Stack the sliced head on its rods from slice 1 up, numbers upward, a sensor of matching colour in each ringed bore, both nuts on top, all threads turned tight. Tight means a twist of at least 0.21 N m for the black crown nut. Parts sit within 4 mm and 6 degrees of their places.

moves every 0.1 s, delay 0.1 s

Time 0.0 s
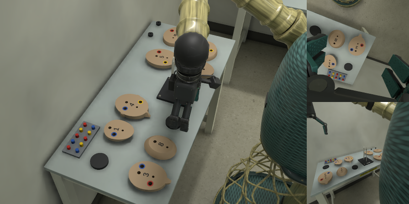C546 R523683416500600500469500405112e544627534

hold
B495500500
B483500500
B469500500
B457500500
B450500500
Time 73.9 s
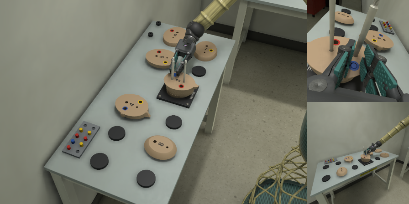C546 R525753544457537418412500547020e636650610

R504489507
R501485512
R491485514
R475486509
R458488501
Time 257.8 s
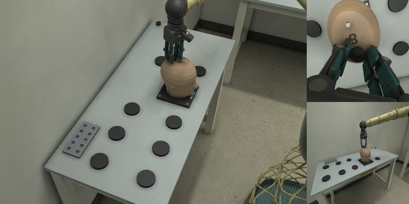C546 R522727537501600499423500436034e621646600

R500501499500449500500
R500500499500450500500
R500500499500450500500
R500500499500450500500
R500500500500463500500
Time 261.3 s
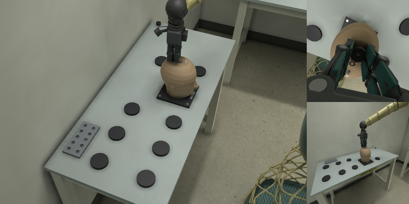C546 R522727536501600500544500590026e621619581

R499500499500553500500
R500500499500553500500
R500500499500553500500e496476469
R500500499501553500500
R500500499501552500500
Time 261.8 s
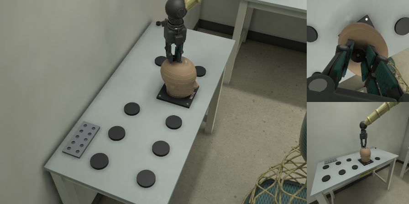C546 R522728536501600499600500509025e619606566

R500500499501552500500
R500500499501553500500
R499500499501553500500
R499500499501541500500e493487465
R499500499501519500500
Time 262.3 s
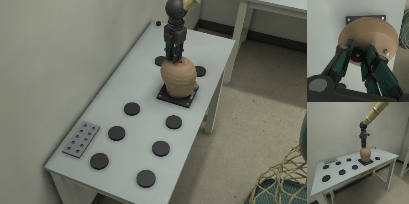C546 R522728536500600499567499426025e617598550

hold
hold
R500499499500499500510
R500499499500499500509
hold
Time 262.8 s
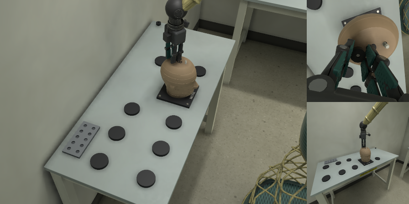C546 R522728536501600499554499416026e616597546

hold
R500500500500496500500
R500501500500478500500
R500501500500459500500
R500500500500451500500
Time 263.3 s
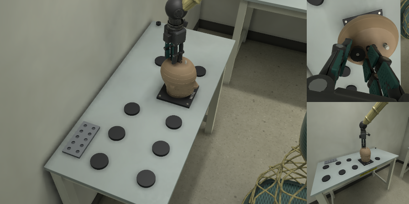C546 R522728536501600499566499425034e617598549

R500500500500450500500e505517533
R500500499500450500500
R500499499500450500500
R501500500500449500500
R501500500500449500500
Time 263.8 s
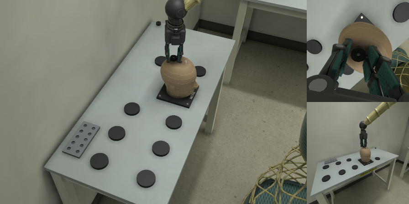C546 R522727536501600500599499511034e619608568

R500500500500450500500
R500500500500450500500
R500500500500450500500
R500501500500450499500
R500500499500450499500
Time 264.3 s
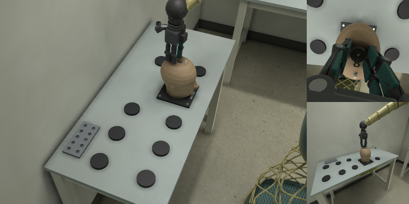C546 R522727536500600500537500593034e621623585

R500500499499450500500e501518516
R500500500499450500500
R500500500500449500500
R500501500500449500500
R500501500500450500500
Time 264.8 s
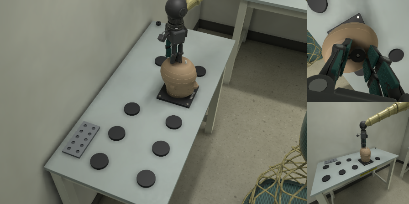C546 R522727537501600500444501583034e621633593

R500500500500450500500
R500500499500453500500
R500499499500471500500
R500500499
R500499499500499500500
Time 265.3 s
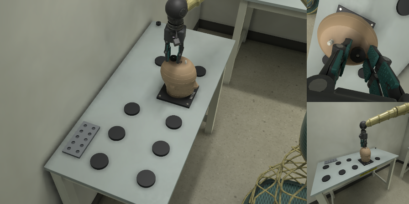C546 R522727537500600500403501523034e621639597

R500500500
R500500500
hold
hold
R500499499500500500465
hold
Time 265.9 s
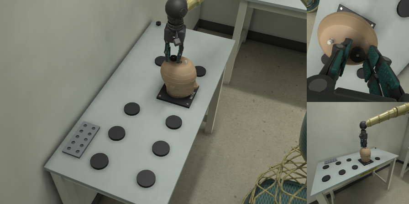C546 R522727537501600499403501523034e621639597

R500500500
hold
R500500500500512500500
R500500500500532500500
R500500500500546500500
